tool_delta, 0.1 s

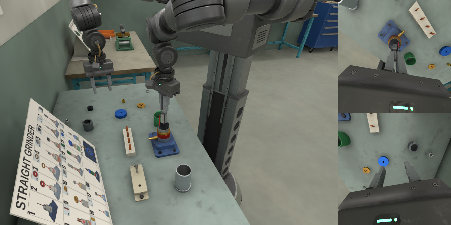R -281 426 814, 0 100 -1, -90 0 -45, 53. L -12 428 673, 0 100 0, -72 0 69, 7. Base. Camera 607, 1 55 83, 100 -2 0

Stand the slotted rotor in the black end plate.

R500500500 L500499504501499500493
